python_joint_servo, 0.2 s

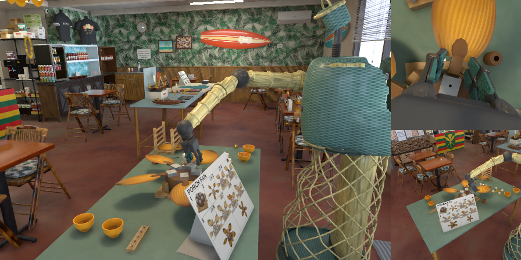R joints 99 -17 44 53 125 83 -13, 792 202 887, -14 -39 -91, -94 34 0, 50. Torso joints 723. Base. Camera 506 1667 1491, 18 -94 -27, -98 -18 -2
arm.servo_j([1.726, -0.303, 0.766, 0.924, 2.177, 1.456, -0.225])
arm.gripper.move(0.050)
torso.move(0.723)
base.move(0.000, 0.000, 0.000)

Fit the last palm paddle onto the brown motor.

arm.servo_j([1.739, -0.307, 0.777, 0.917, 2.182, 1.473, -0.228])
